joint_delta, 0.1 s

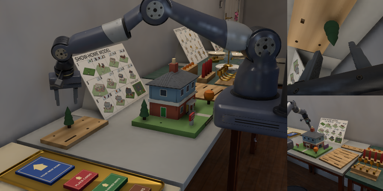R joints -25 76 31 -19 68 78, 706 233 126, 22 -23 -95, 72 69 0, 54. Torso joints 591. Base. Camera -77 1117 509, 44 -85 -30, -89 -45 -1

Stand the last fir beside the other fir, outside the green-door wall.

R500503500500497501500 B500500500
